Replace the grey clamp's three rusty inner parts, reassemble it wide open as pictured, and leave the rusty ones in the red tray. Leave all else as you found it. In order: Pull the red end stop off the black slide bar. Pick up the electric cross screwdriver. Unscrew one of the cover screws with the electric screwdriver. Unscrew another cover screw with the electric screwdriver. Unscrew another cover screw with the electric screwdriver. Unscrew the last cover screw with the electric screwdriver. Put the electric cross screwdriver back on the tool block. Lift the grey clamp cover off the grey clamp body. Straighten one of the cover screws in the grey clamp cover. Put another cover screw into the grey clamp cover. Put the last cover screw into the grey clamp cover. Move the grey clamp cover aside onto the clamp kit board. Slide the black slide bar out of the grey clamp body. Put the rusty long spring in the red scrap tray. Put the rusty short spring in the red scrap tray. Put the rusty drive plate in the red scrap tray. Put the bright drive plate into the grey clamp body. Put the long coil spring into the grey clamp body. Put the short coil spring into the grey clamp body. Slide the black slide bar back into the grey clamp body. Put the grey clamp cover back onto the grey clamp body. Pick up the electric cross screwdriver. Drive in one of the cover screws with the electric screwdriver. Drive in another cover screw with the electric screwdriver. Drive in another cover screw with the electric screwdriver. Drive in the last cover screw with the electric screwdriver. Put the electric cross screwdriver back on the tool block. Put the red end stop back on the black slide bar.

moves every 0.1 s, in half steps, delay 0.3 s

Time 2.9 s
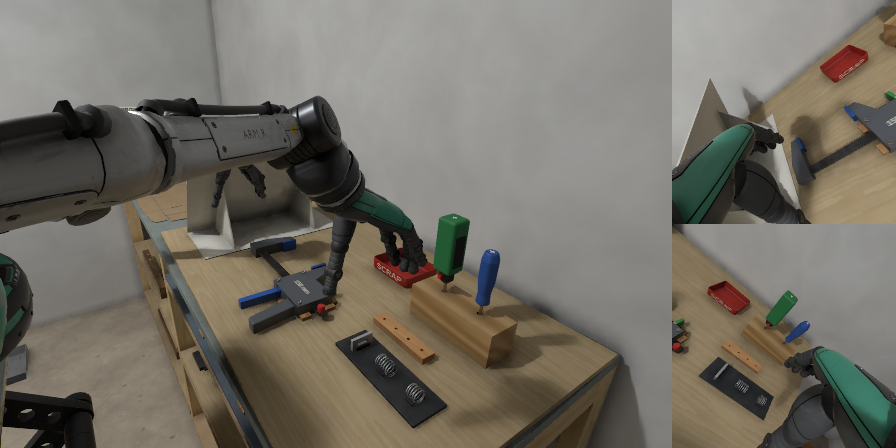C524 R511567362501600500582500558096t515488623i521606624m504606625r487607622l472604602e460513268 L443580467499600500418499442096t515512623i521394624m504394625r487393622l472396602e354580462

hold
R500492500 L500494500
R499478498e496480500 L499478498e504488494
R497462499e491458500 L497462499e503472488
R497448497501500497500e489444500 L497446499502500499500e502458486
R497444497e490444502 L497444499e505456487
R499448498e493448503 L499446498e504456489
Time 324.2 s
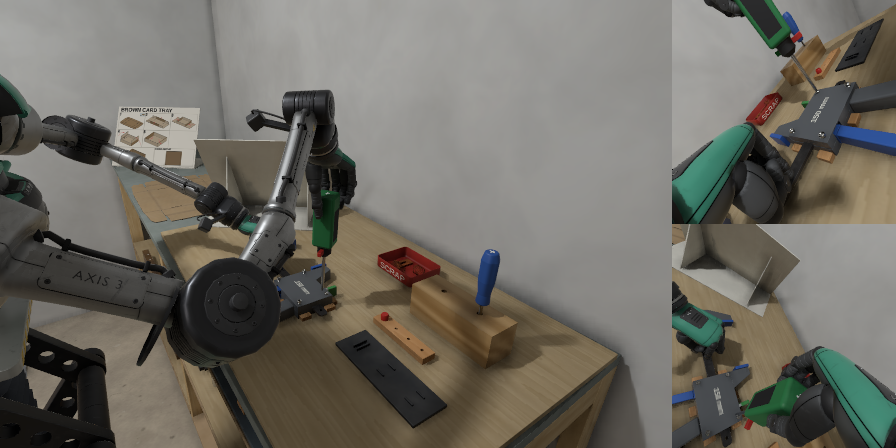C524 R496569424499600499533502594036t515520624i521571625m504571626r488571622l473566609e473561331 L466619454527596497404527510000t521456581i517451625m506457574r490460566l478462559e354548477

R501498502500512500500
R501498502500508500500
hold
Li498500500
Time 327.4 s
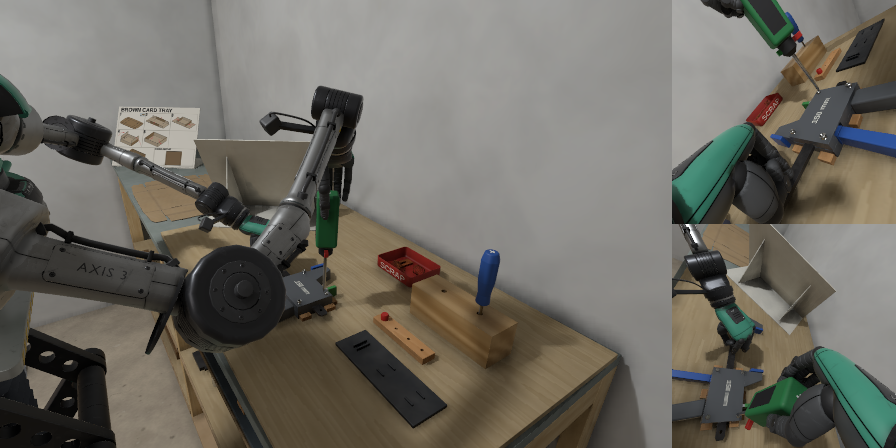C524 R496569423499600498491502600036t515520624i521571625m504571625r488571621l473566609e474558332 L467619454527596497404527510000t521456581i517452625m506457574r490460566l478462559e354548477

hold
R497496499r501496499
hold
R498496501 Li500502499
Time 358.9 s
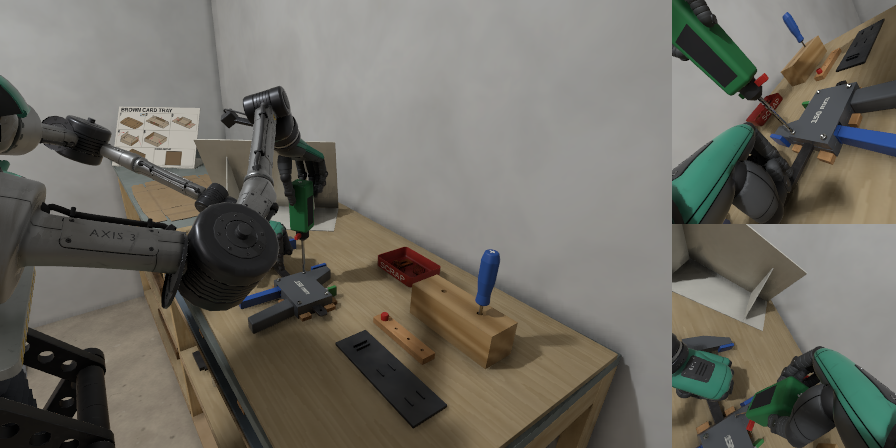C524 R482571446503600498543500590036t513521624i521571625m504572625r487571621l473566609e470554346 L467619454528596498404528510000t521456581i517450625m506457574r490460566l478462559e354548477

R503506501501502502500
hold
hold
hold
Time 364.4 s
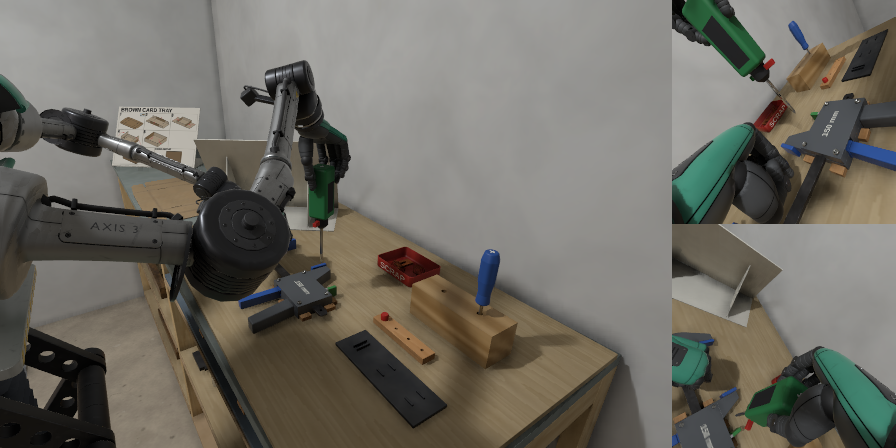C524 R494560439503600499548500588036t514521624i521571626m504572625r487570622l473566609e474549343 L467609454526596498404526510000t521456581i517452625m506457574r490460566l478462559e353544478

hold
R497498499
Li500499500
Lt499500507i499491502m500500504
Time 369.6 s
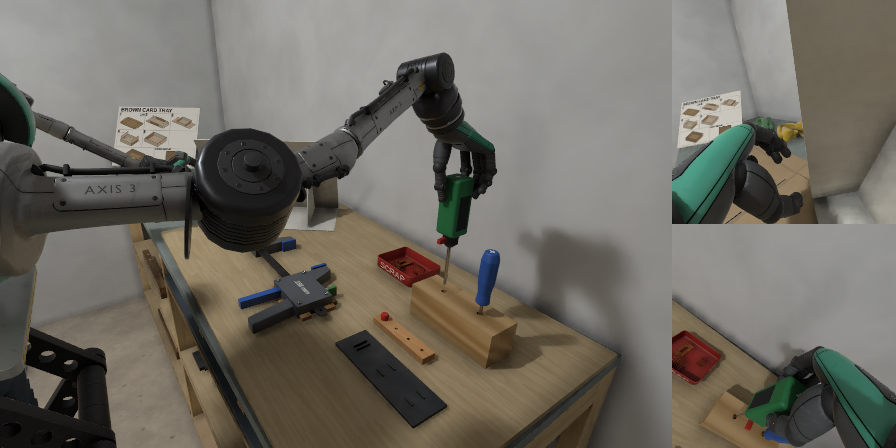C524 R554557412502600497584500554036t516520624i521571626m504571625r487570621l473566609e479533340 L390598560545574550515549414045t515483624i524423625m506423625r490460567l478461560e316528472

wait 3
R497496499
hold
hold
R500496500
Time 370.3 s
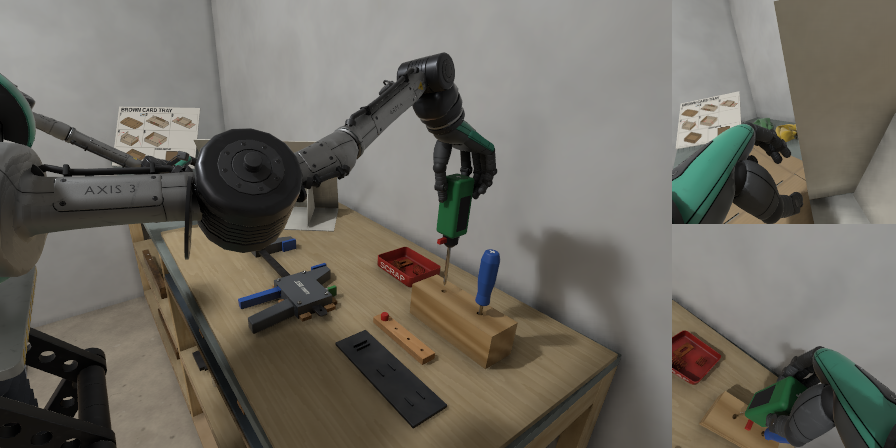C524 R554557412502600497584500554036t516520624i521571626m504571625r487570621l473566609e479533340 L391598560545574551515550414045t515483624i524423625m506423625r490460567l478461560e317529472

hold
L510500498
L531500497
L544500496
L549500496498498501500
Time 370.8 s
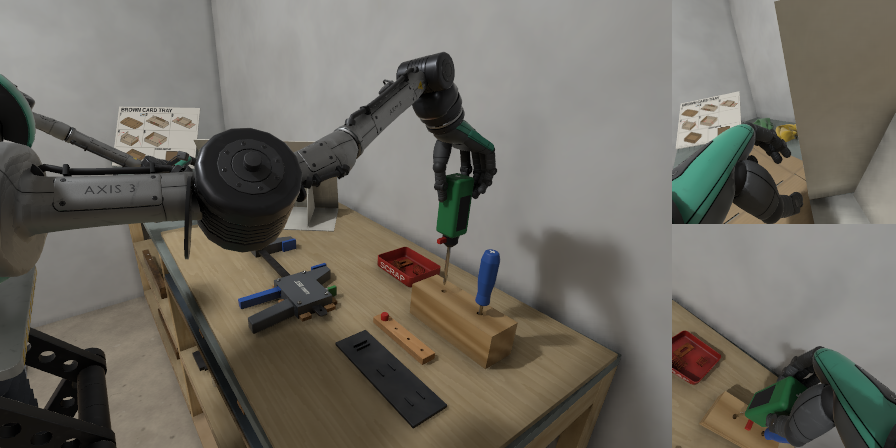C524 R554557412502600497584500554036t516520624i521571626m504571625r487570621l473566609e479532340 L391598560545574551515550414045t515483624i524423625m506423625r490460567l478461560e317529472

L535502495
L516500497500500500500
L502498499
hold
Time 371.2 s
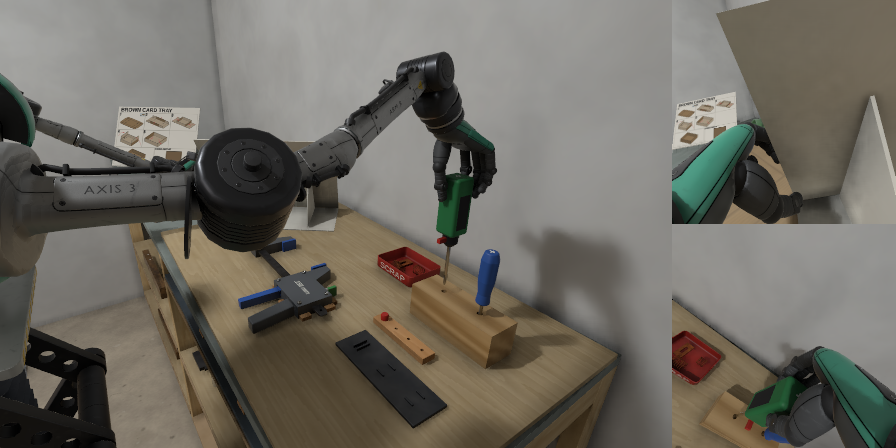C524 R554557412502600497584500554036t516520624i521571626m504571625r487570621l473566609e479532340 L399598559544574550515549414045t515483624i524423625m506423625r490460567l478461560e320533473

Lt500495500i500505500m500505500
Rt500537487
Lt500495500i500505500m500505500
Lt500496500i500505500m500505500
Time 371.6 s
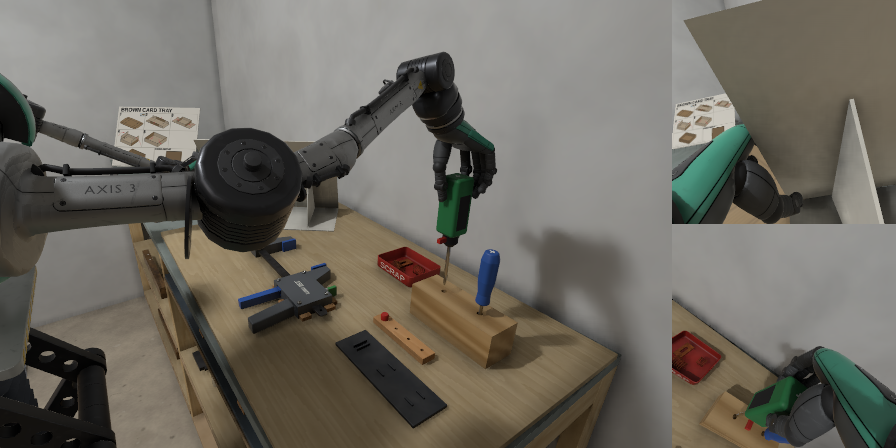C524 R554557412502600497584500554036t516520624i521571626m504571625r487570621l473566609e479532340 L401598559544574550515549414045t515483624i524423625m506423625r490460567l478461560e321535473

Lt500496500i500505500m500505500
Lt500496500i500505500m500505500
Lt500496500i500505500m500505500
Lt500495500i500505500m500505500
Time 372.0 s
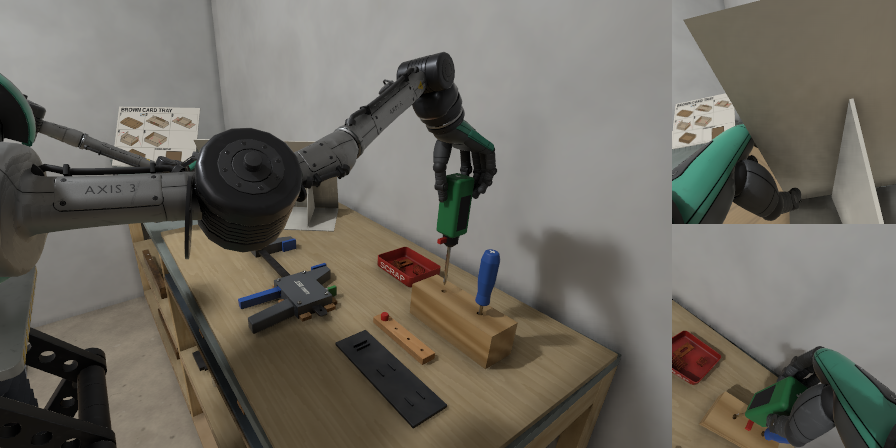C524 R554557412502600497584500554036t515520624i521571626m504571625r487570622l473566609e479532340 L401598559544574550515549414034t515478624i524429625m506429625r490460567l478461560e321535473

Lt500495500i500505500m500505500
Lt500495500i500505500m500505500
Lt500495500i500505500m500505500
Lt499495500i500505500m500505500
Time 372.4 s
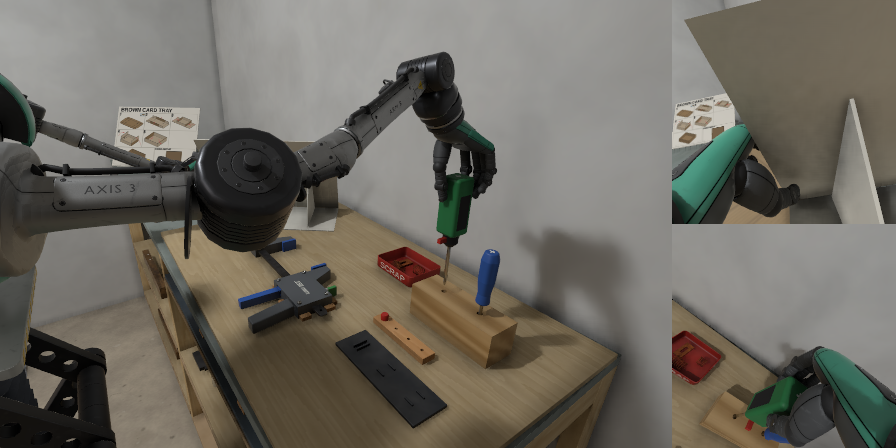C524 R554557412502600497584500554036t515520624i521571626m504571625r487570622l473566609e479532340 L401598559544574550515549414022t515473625i524436625m506436625r490460567l478461560e321535473

Lt499495500i500505500m500505500
Lt500495500i500505500m500505500
Lt500495500i500506500m500500499
Lt500495500m500500499
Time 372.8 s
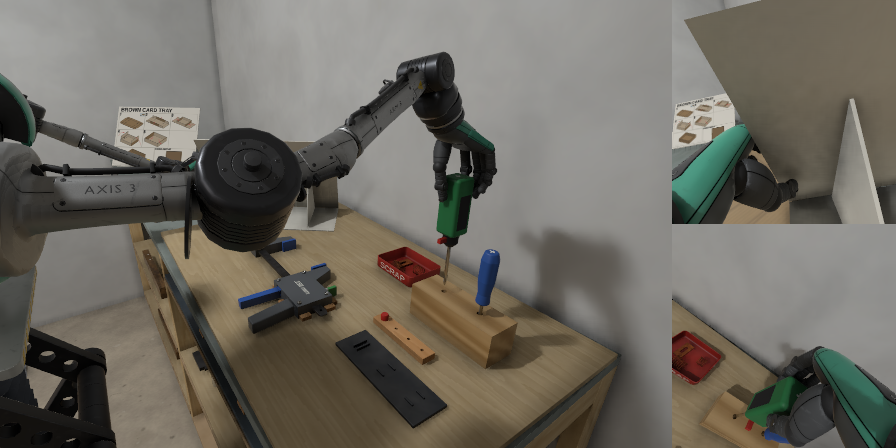C524 R554557412502600497584500554036t515520624i521571626m504571625r487570622l473566609e479532340 L401598559544574550515549414010t515467625i524442625m506442625r490460567l478461560e321535473

Lt500495500
Lt501494498i499504498m500505499r500500499l500500499
Lt501489495i498507497m499508497r500500497l501500497
Lt502484493i497510496m499510496
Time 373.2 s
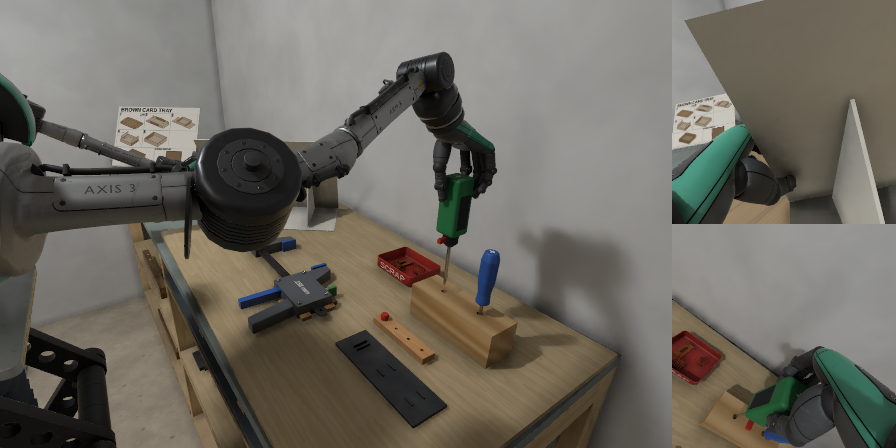C524 R554557412502600497584500554036t515520624i521571626m504571625r487570622l473566609e479532340 L401598559544574550515549414001t515461625i524447626m506443625r490460567l478461560e321535473

Li497509496r500500497l501499497
Lt502483493r500500497l501500497
Lr500500497l500500498
Lt503484494r500500497l500500498
hold
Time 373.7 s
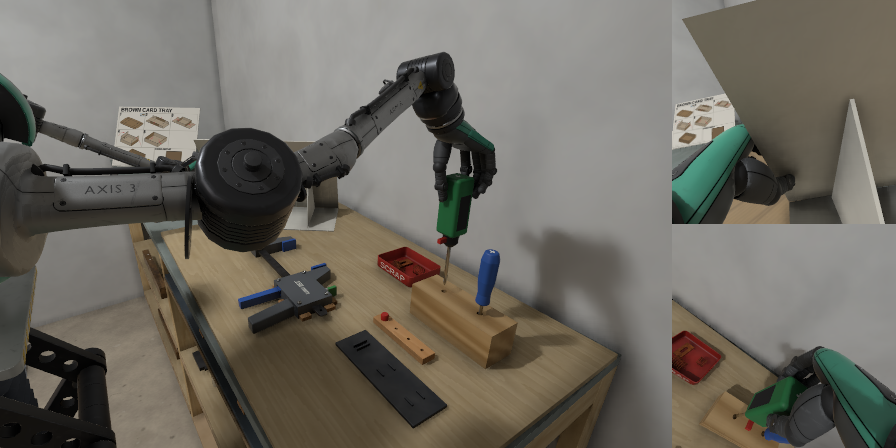C524 R554557412502600497584500554036t515520624i521571626m504571625r487570622l473566609e479532340 L401598559544574550515549414000t515460624i524449625m506445625r490460563l479461557e321535473

Lr500499497l500499498
hold
Lr500499498l500499498
hold
L497498499r499499499l500499498
hold
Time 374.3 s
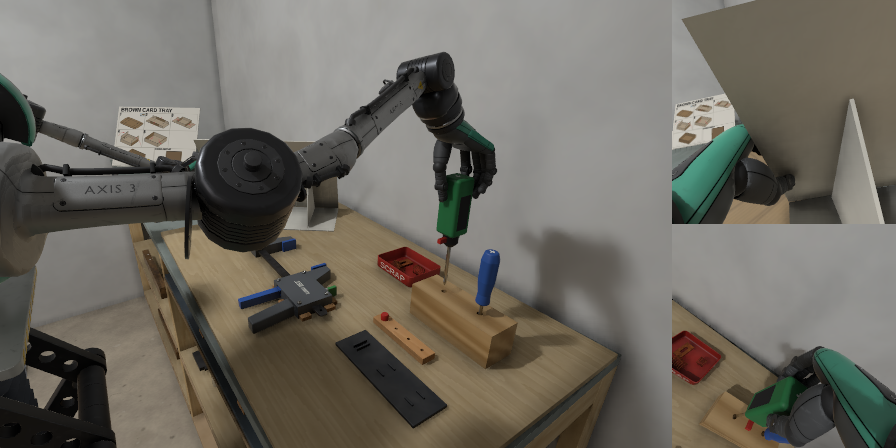C524 R554557412502600497584500554036t515520624i521571626m504571625r487570622l473566609e479532340 L401598559544574550515549414000t514460624i524448625m506445625r490459558l478459552e321535473

hold
Lr500499499
hold
Rt502536487i499480494 L497498497
L496498482500494500500
L495498465500490500500
L496498456500488500500
L495498454500488500500
L497498453500486500500
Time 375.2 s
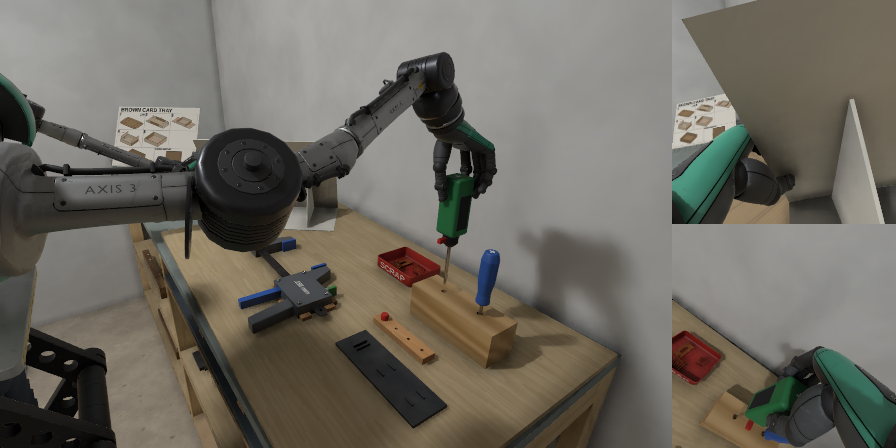C524 R554557412502600497584500554036t515520624i521571626m504571625r487570621l473566609e479532340 L400598558543574551516549414000t514460624i524449625m506445625r490458556l478458551e320534473

L495498454500486500500
L495498454500486500500
L495498454500486500500
L497498453500486500500
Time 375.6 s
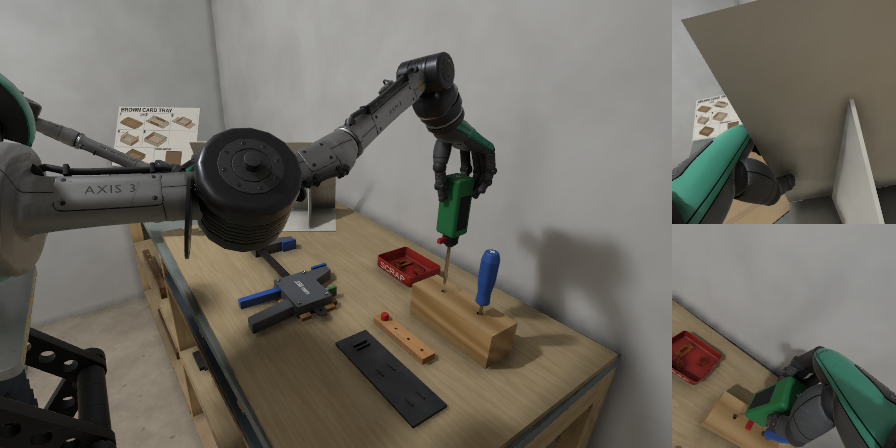C524 R554557412502600497584500554036t515520624i521571626m504571625r487570621l473566609e479532340 L399598549538574555524549416000t514460624i524449625m506445625r490458556l478458551e319532473

L497498453500488500500
L499498452500488500500
L499498454500486500500
L502498455499486498500
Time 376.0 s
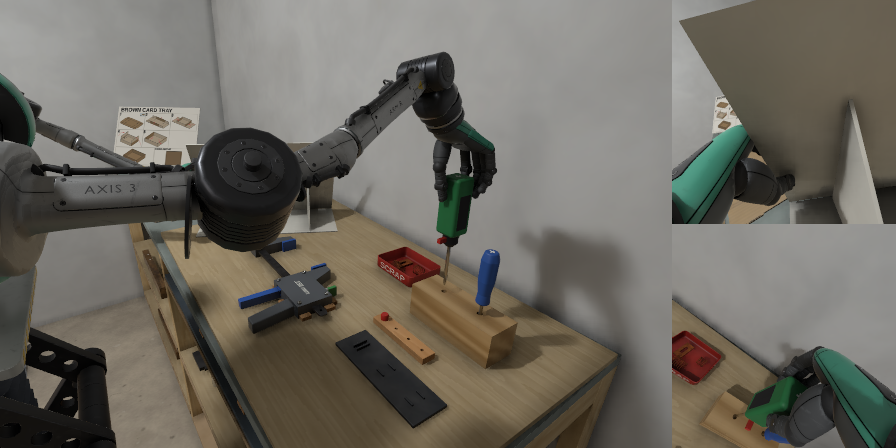C524 R554557412502600497584500554036t515520624i521571626m504571625r487570621l473566609e479532340 L398598539532574559532550419000t514460624i524449625m506445625r490458556l478458551e319533473

L504498455500484500500
L506498454500484500500
L507498453500484500500
L508498455502482499500
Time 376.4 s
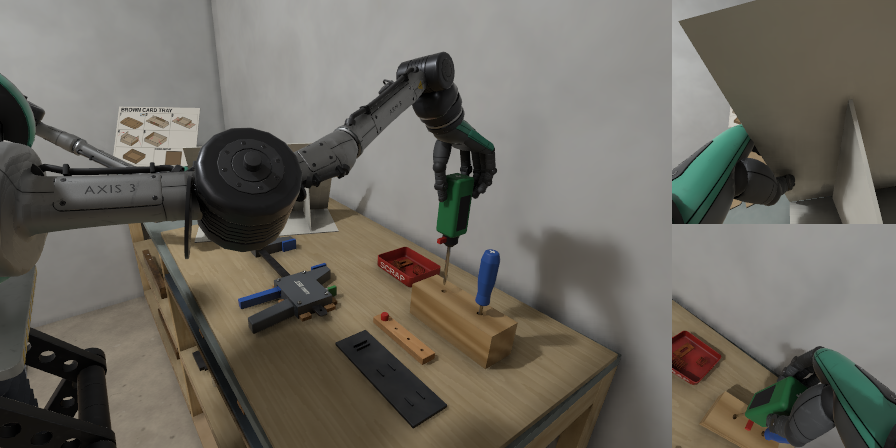C524 R554557412502600497584500554036t515520624i521571626m504571625r487570621l473566609e479532340 L397598529527574561540549423000t514460624i524449625m506445625r490458556l478458551e320535473

L511498456502482499500
L511500456500484500500i498507497m500509495r500499500e532532503
L512500458500484500500
L511498465500486500500
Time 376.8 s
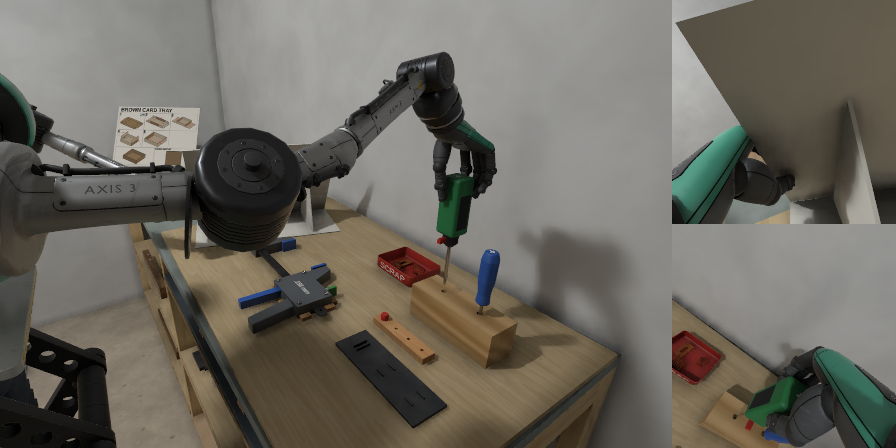C524 R554557412502600497584500554036t515520624i521571626m504571625r487570621l473566609e479532340 L398598520519574564549550428000t514460624i523449625m506445625r490458556l478458551e324541473

L506498475500490500500
L520496476499498498500e513538490
L526496475501500497500e502578466
L506500480500494500500e489614435
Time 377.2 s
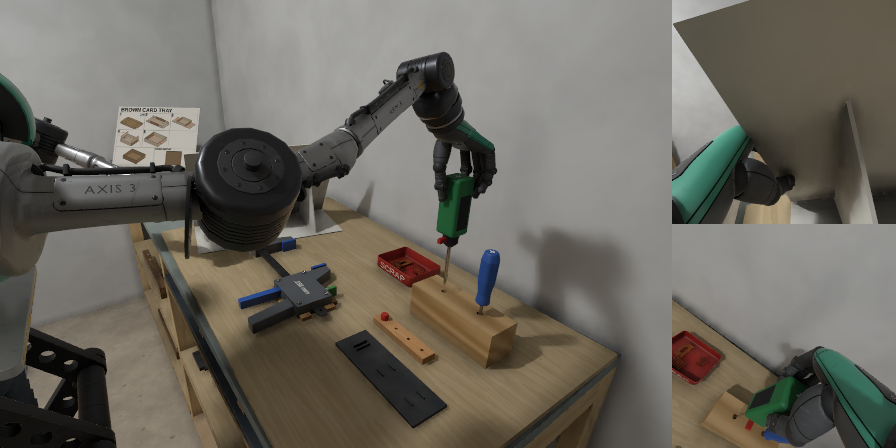C524 R554557412502600497584500554036t515520624i521571626m504571625r487570621l473566609e479532340 L401598511512574566556550434000t514460624i523449625m507445625r490457556l478458551e330548474

L489500481501486502500e490640399
L488500477503482501500t503487495i499505498m499507497e507624398
L492500482503486501500t501496499i500502500m499503499e514570437
L499498492t500501500i500499500m500500499
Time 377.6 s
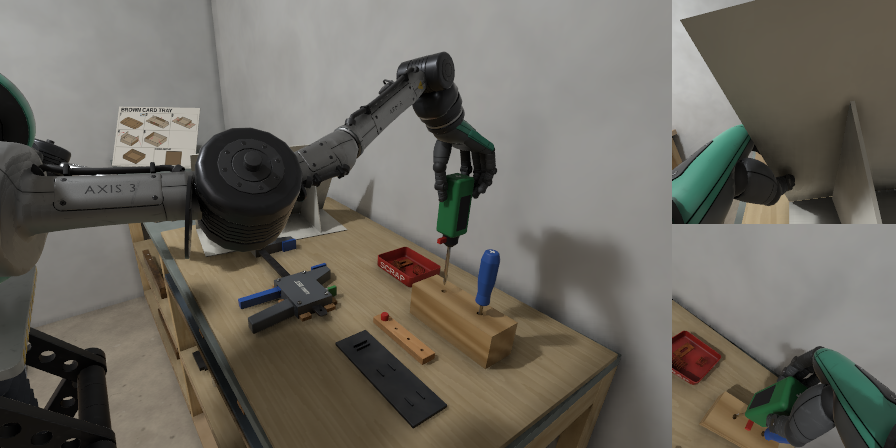C524 R554557412502600497584500554036t515520624i521571626m504571625r487570621l473566609e479532340 L405597507511575566558549435000t514460624i523449625m507445625r490457556l478458551e331563467

Lt500501500i500498500m500499500
Lt500501500i500497500m500498500
Lt500501500i500497500m500497500
Lt500505500i500493500m500495500r500501501l500501501
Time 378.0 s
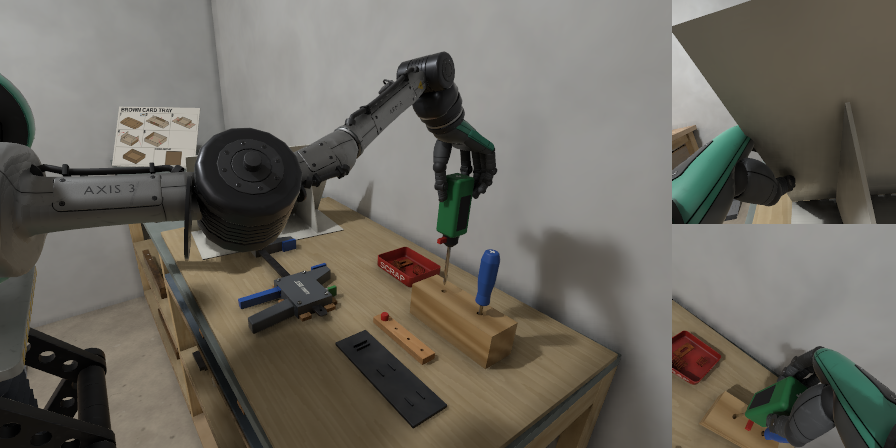C524 R554557412502600497584500554036t515520624i521571626m504571625r487570621l473566609e479532340 L403598503504574567563550440000t514462625i524449625m507444625r490457556l478458551e332579453

Lt501512499i500488500m500490500r500500503
Lt501514499i500484500m500487500r500501504l500501504
Lt501510500m499490500r500501503
Lr500503504l501501506
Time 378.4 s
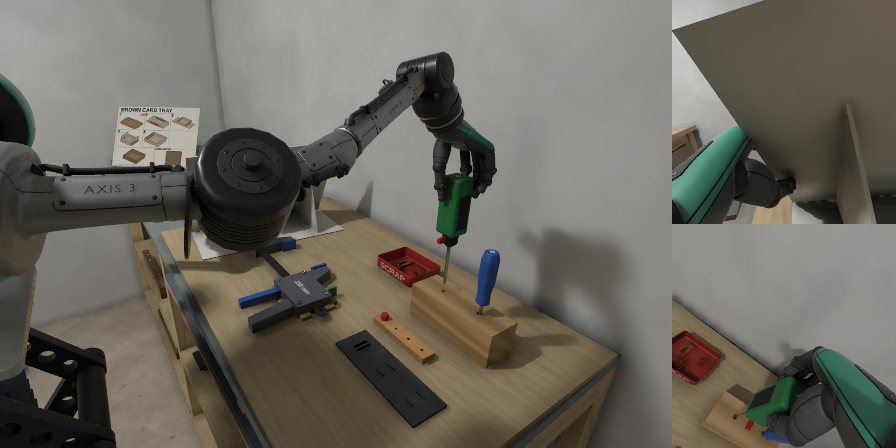C524 R554557412502600497584500554036t515520624i521571626m504571625r487570621l473566609e479532340 L403598503504574567563550441007t514465625i523444625m507441625r490457556l478459551e332579453

Lr500502504l501500503
Lr500502503l500500503
Lr500500502l500500502
Lr500500502
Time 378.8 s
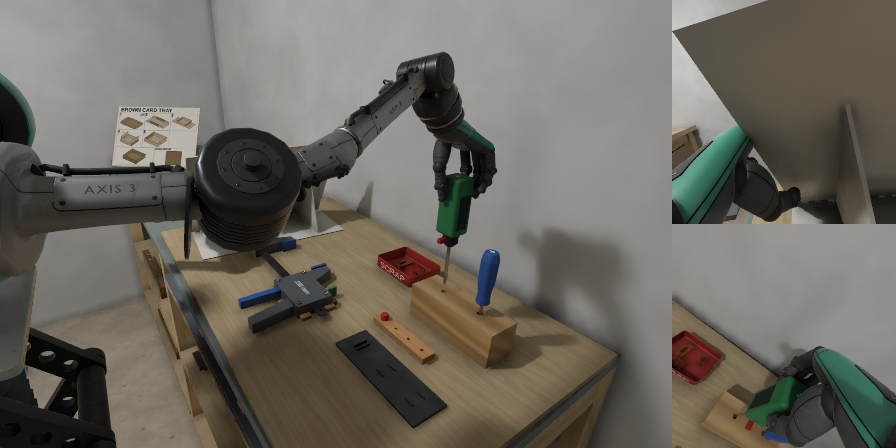C524 R554557412502600497584500554036t515520624i521571626m504571625r487570621l473566609e479532340 L403598503504574567563550441034t515478624i523429625m506428625r490459561l478460555e332579453

hold
Lr500499501l501501501
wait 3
L479498487e479502487
L457498473e458504475
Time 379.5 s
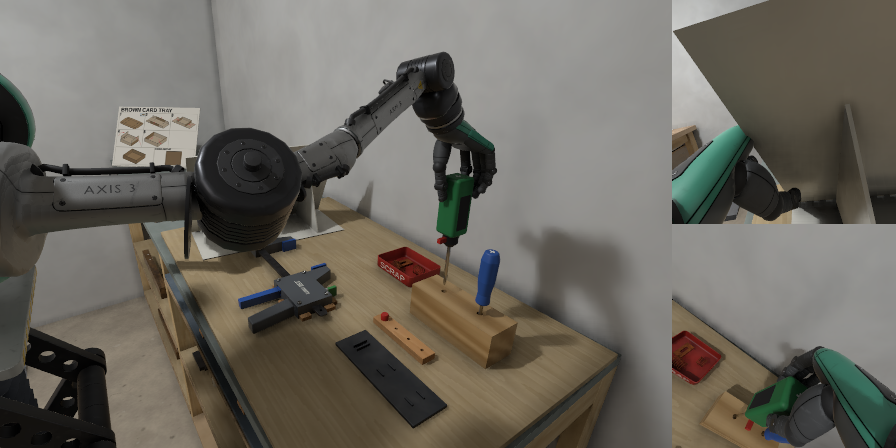C524 R554557412502600497584500554036t515520624i521571626m504571625r487570621l473566609e479532340 L403598503504574567563550441035t515478624i523429625m506428625r490460566l479461560e332579453

L443498464e446502467
L444498457e447504460
L467500445500498500500e475530434
L496500432500494500500e512560409
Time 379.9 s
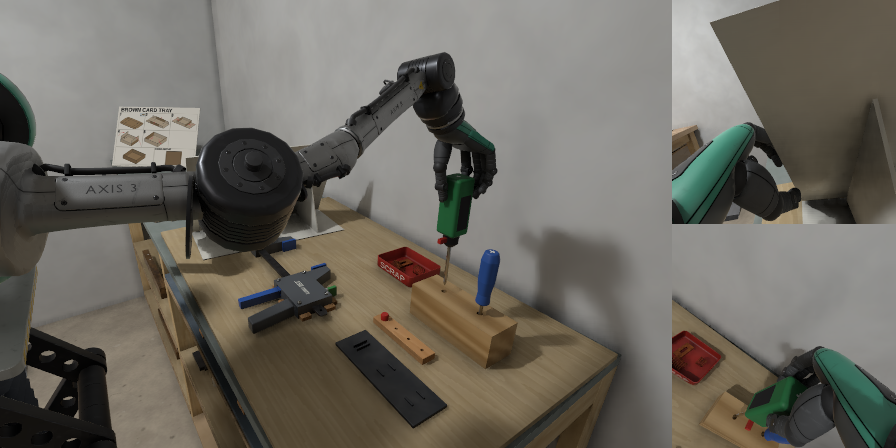C524 R554557412502600497584500554036t515520624i521571626m504571625r487570621l473566609e479532340 L397597500504574567563550440035t515478624i523428625m506428625r490460566l479461560e327579451

L529502417501490502500e556578390
L552502411501490502500e583572386
L565502421501496502500e584552399
L566502436502504504500e568532417
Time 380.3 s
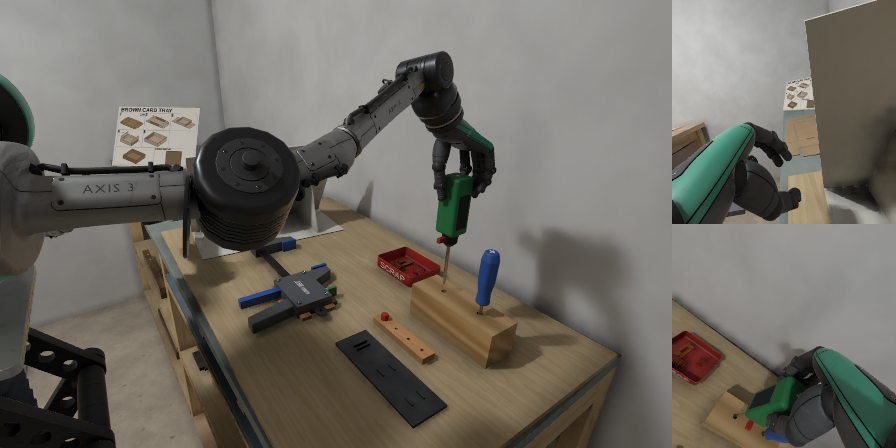C524 R554557412502600497584500554036t515520624i521571626m504571625r487570621l473566609e479532340 L392597488503575567565549442035t515478624i523428625m506428625r490460566l479461560e322585438

L550504456501518506500e529514443
L536504473500532509500e491502465
L528504483499538512500e471496480
L529504487499538512500e470494491
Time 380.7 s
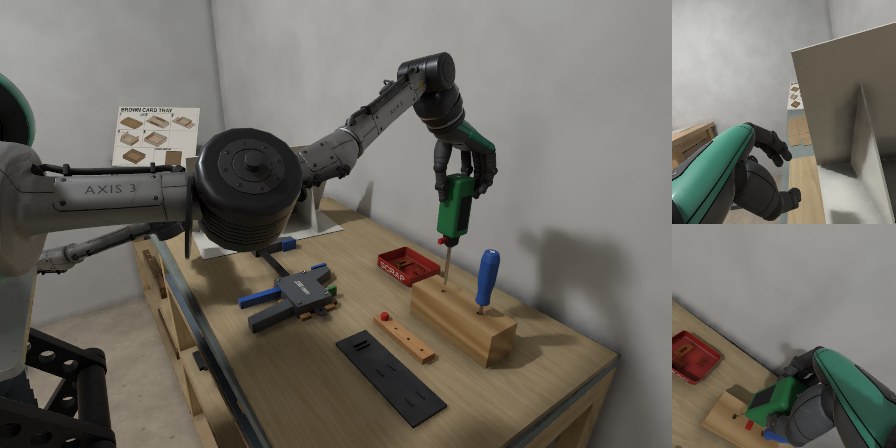C524 R554557412502600497584500554036t515520624i521571626m504571625r487570621l473566609e479532340 L405598472501574567564551442035t515478624i523428625m506428625r490460566l479461560e337597417

L532504488500538511500
L533506490500538511500
L534504492499538512500
L534504492499538512500
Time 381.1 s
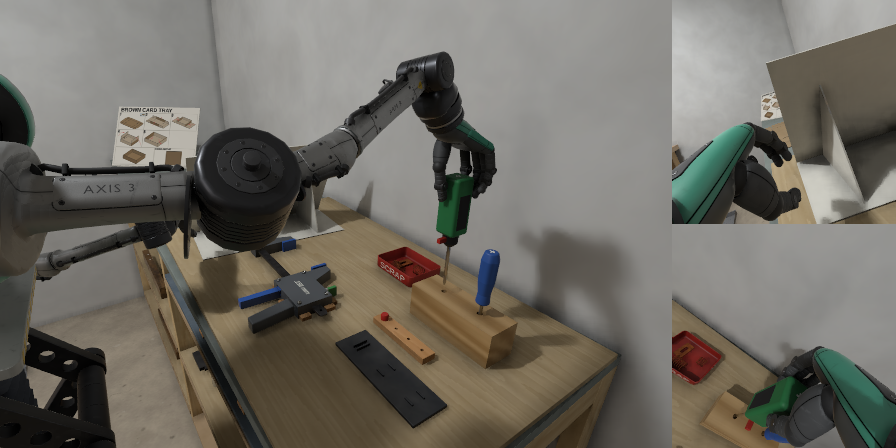C524 R554557412502600497584500554036t515520624i521571626m504571625r487570621l473566609e479532340 L412599468512576564542555428035t515478624i523428625m506428625r490460566l479461560e334597412

L534504492498538510500
L534504492498538510500
L534504492499538512500
L534504492500536511500
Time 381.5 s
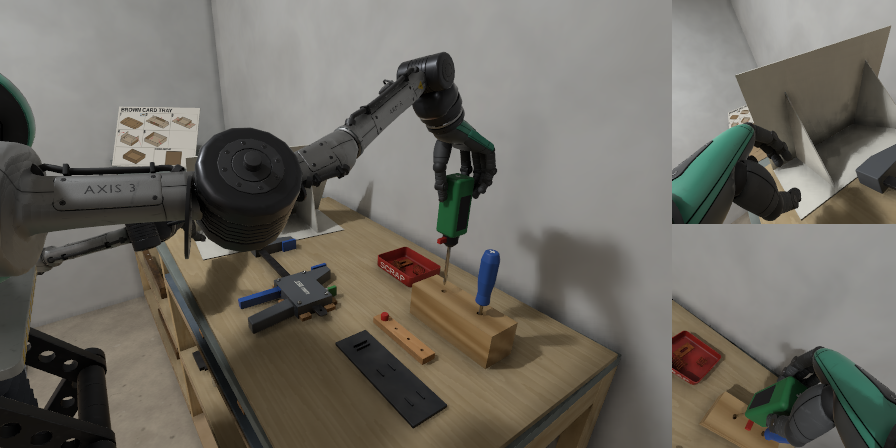C524 R554557412502600497584500554036t515520624i521571626m504571625r487570621l473566609e479532340 L419600466522577559516557419035t515478624i523428625m506428625r490460566l479461560e329595416

L534504493500536509500e484484542
L534504493498538510500
L534504493499538512500
L534504493499538512500
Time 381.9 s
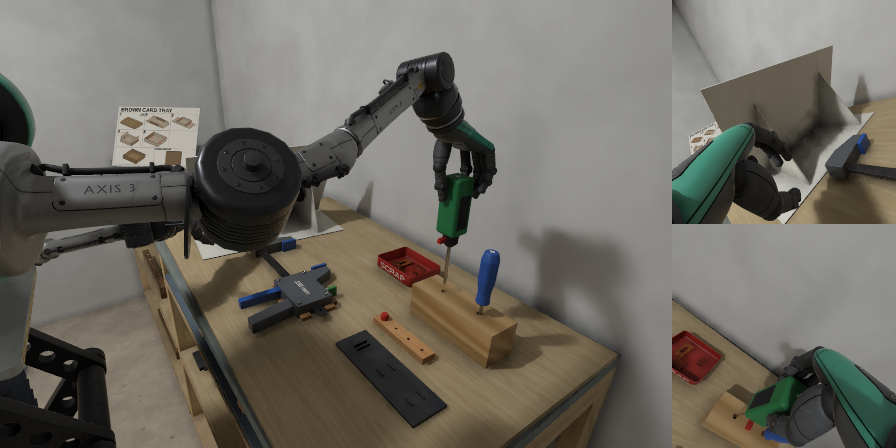C524 R554557412502600497584500554036t515520624i521571626m504571625r487570621l473566609e479532340 L427601464531580551489557418035t515478624i523428625m506428625r490460566l479461560e325592422

L534504492499538512500
L534504492499538512500
L534502493498536510500
L535504495498536510500e506474557
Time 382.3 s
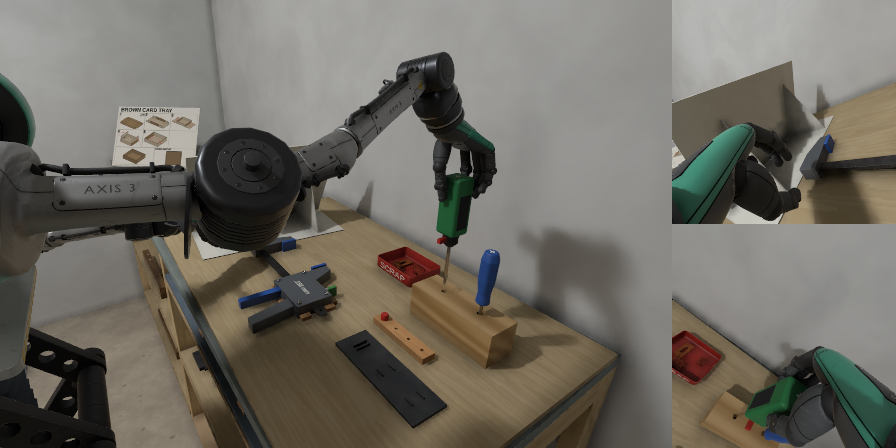C524 R554557412502600497584500554036t515520624i521571626m504571625r487570621l473566609e479532340 L435603463537583541463554424035t515478624i523428625m506428625r490460566l479461560e323589431

L537504494499538512500
L536504493499538512500
L536502493499538512500
L534504493499538512500
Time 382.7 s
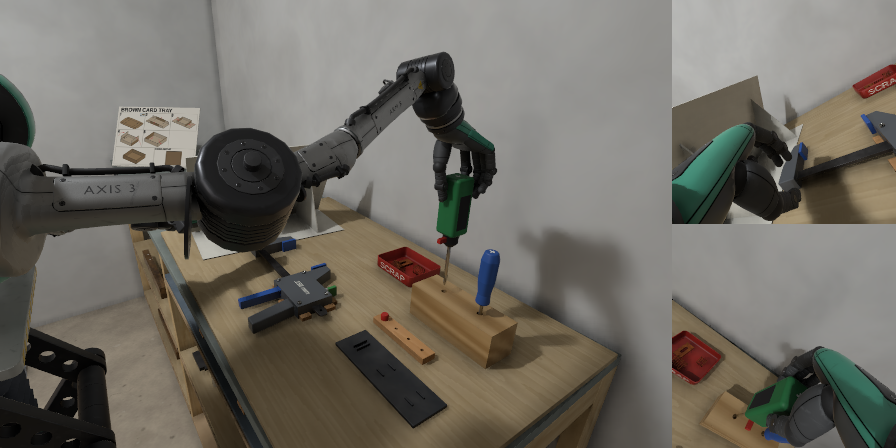C524 R554557412502600497584500554036t515520624i521571626m504571625r487570621l473566609e479532340 L443604461539587530440549437035t515478624i523428625m506428625r490460566l479461560e324584441

L536504493499538512500
L537504494498538510500
L537504494496536511500
L537504494497536512500
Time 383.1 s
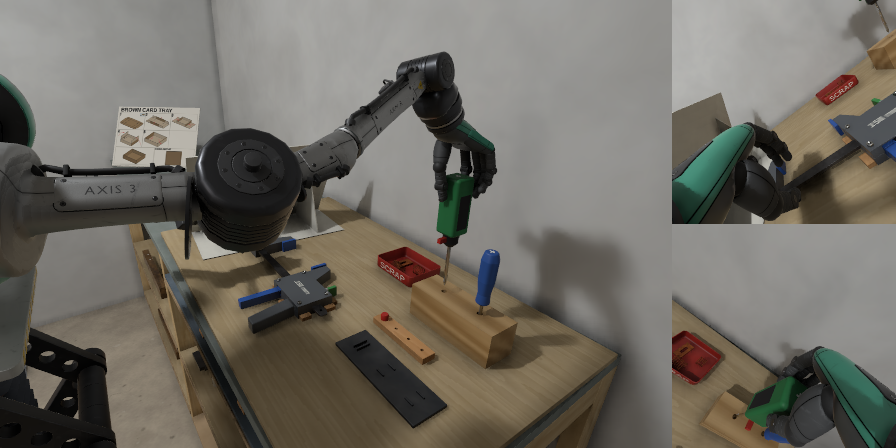C524 R554557412502600497584500554036t515520624i521571626m504571625r487570621l473566609e479532340 L450605459538591519421543456035t515478624i523428625m506428625r490460566l479461560e327578453

L538504492499538512500
L538504492499538512500
L537504494499536512500
L535502495498534510500
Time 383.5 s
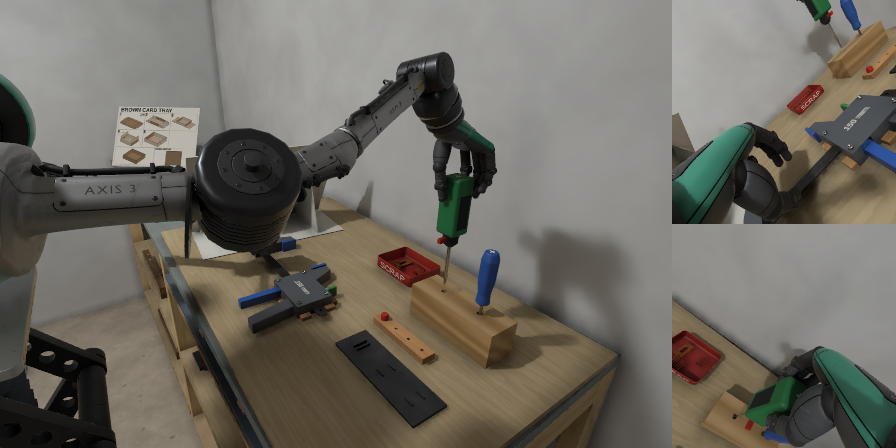C524 R554557412502600497584500554036t515520624i521571626m504571625r487570621l473566609e479533340 L458607457534594508409535479035t515478624i523428625m506428625r490460566l479461560e334571462

L527502497499528507500
L520502496498520505500
Rt502537487m501487496 L509500496499512503500
L504498498
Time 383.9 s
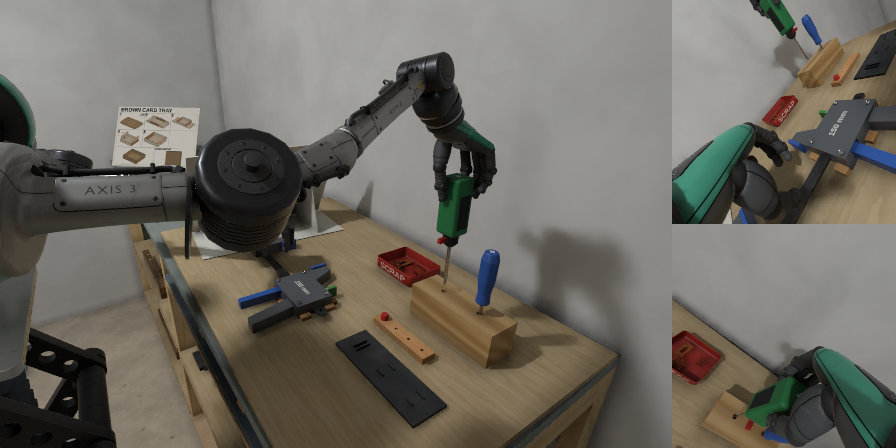C524 R554557412502600497584500554036t515520624i521571626m504571625r487570621l473566609e479533340 L466608455527596499404527503035t515478624i523428625m506428625r490460566l479461560e344566468

L499500498500500500500
hold
hold
Li500499500
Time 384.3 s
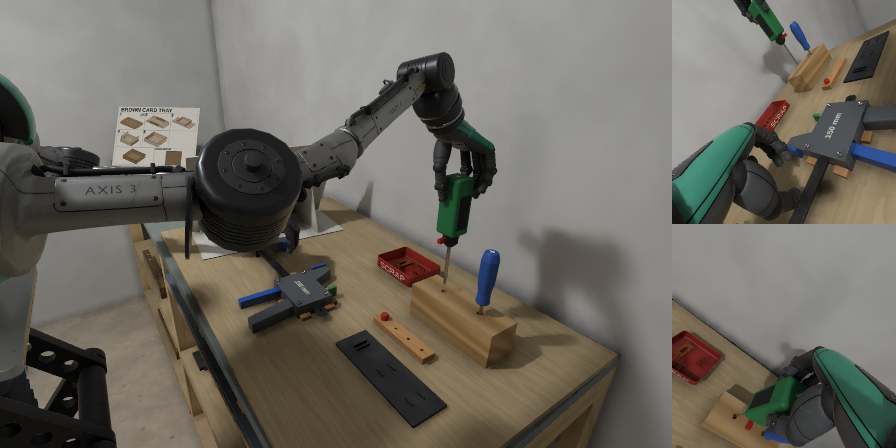C524 R554557412502600497584500554036t515520624i521571626m505571625r487570621l473566609e479532340 L467608455525597497404526510035t515478624i523428625m506428625r490460566l479461560e348564470

Lt515494500i501489501m500495501r500500501
Lt539475493i502467497m500478503r499500517l500500504
L498498501t550455478i502448486m499445496r496474548l496492529
Lt535441462i502445474m498431479r491422546l487461544
Lt502440456i501466479m498448475r493403514l480427525
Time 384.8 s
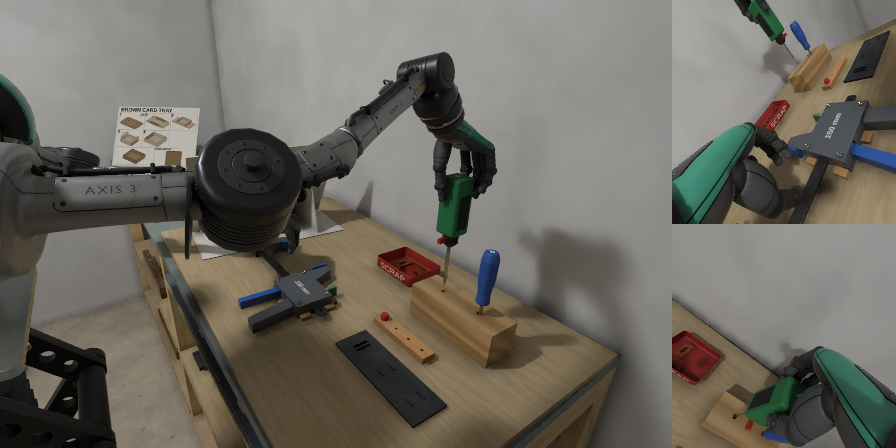C524 R554557412502600497584500554036t515520624i521571626m505571626r487570621l473566609e479532340 L467608454525597497404526509037t524475625i524421626m506425626r490460567l479461560e348564470

Lt487460469i500484486m499475482r496425483l483429497
Lt490485489i500496496m500496496r501476488l494462487
Lt497501502i496509509m500508507r501497497l500486490
Lt498515511i491539525m499548521r501522512l502503502
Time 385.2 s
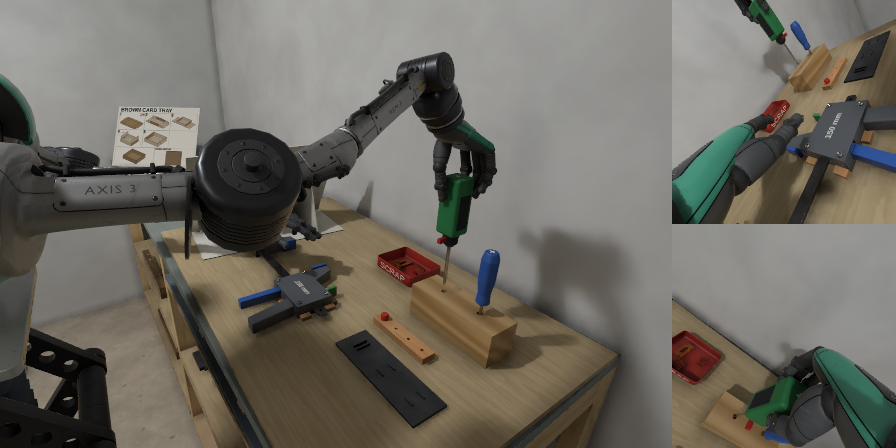C524 R554557412502600497584500554036t515520624i521571626m505571626r487570621l473566609e479532340 L467608455525597497404526509033t568406580i526362602m505352607r482375613l462406604e348564470

Lt488528513i491571526m500590501r504570509l507539513
Lt476540507i495573514m501588467r506591475l515573495
Lt468541495i500554499m502553453r506568450l515567467
Lt476530492i501526496r502525456l504536458
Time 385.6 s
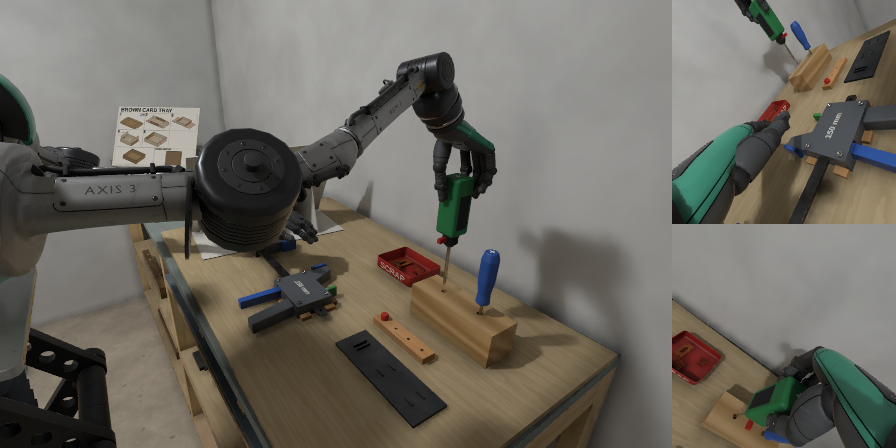C524 R554557412502600497584500554036t515520624i521571626m505571626r487570621l473566609e479532340 L467608455525597497404526509008t557407584i519385619m504382623r483377613l461386594e348564470

Lt487515496i500507498m501503490r501503481l505508474
Lt494504497i500500501m501501494r500500494l504500494
R496496500 L499502498t498501499i500502499l501500497
R478490505 L499516498t498502499r500500499
